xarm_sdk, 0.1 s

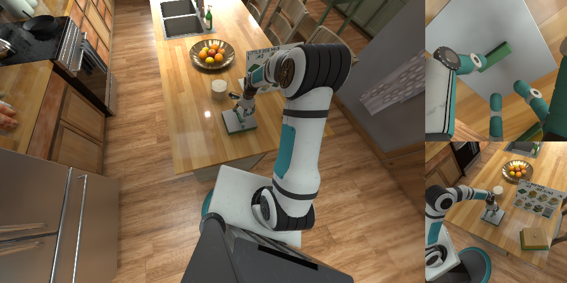R 584 179 118, 2 0 -100, 50 -87 1, 50, tips 0 -33 147, 113 -36 129, 19 27 147, -20 27 147, -111 -36 131. Base. Camera 1 206 859, 40 12 -91, 29 -96 0
arm.set_servo_cartesian([584.2, 178.5, 118.1, 179.6, -1.3, 29.9])
arm.set_gripper_position(270)
arm.move_thumb(0.0, -33.2, 146.6)
arm.move_index(112.9, -36.4, 129.2)
arm.move_middle(19.4, 26.7, 146.7)
arm.move_ring(-19.6, 26.8, 146.7)
arm.move_little(-111.1, -36.3, 130.8)
base.move(0.0, 0.0, 0.0)

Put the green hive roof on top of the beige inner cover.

arm.set_servo_cartesian([580.8, 186.3, 99.3, 180.2, -0.4, 30.9])
arm.set_gripper_position(272)
arm.move_thumb(0.0, -33.5, 146.8)
arm.move_index(112.2, -36.6, 129.3)
arm.move_middle(18.9, 26.3, 146.7)
arm.move_ring(-19.6, 26.6, 146.8)
arm.move_little(-113.4, -37.1, 128.4)
base.move(-0.2, 0.0, 0.0)
